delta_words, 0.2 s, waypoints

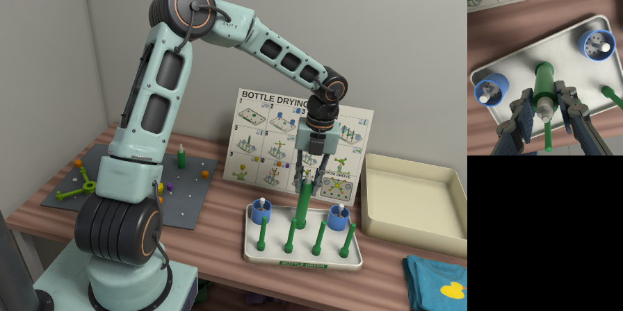R 222 588 727, 1 100 -1, 98 -1 -21, 29. Base. Camera 747, 3 57 82, 100 -5 0

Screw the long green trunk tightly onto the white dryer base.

R right 1 up 2 cw 1 close 29 B500500500
